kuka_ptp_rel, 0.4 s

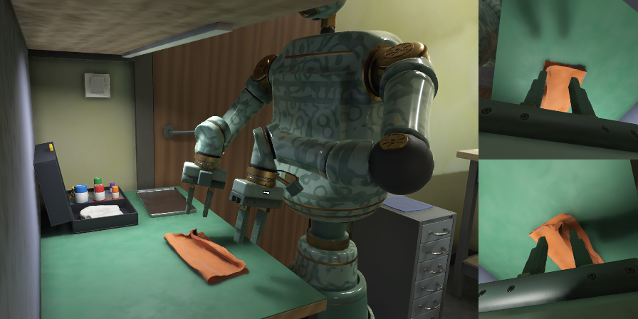R joints 37 24 -57 118 83 -138 48, 383 -99 77, 20 -3 -98, -92 35 -20, 35. L joints 61 38 -86 127 80 -112 40, 364 127 84, 24 1 -97, 96 12 24, 36. Torso joints 362. Base. Camera 764 761 404, -50 -85 -19, -86 50 3

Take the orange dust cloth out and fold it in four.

R: PTP_REL {A1 0.74, A2 -1.71, A3 2.44, A4 -3.83, A5 4.45, A6 -2.27, A7 15.74}
R: GRIP(38.1)
L: PTP_REL {A1 0.63, A2 3.60, A3 1.39, A4 0.15, A5 2.84, A6 1.09, A7 0.42}
